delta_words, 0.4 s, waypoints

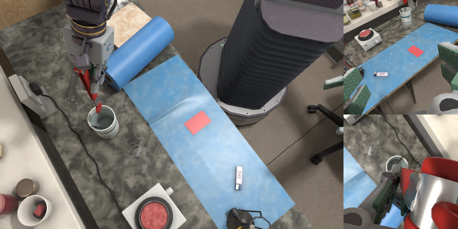R -155 528 272, -15 95 -27, -94 -6 33, 12. L 452 560 229, -86 50 -7, -12 -6 99, 112. Camera 847, 6 94 34, 100 -7 0

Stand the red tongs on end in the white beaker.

R left 2 down 94 away 13 tipnear 5 cw 5 tipright 2 close 6 L right 0 tipaway 0
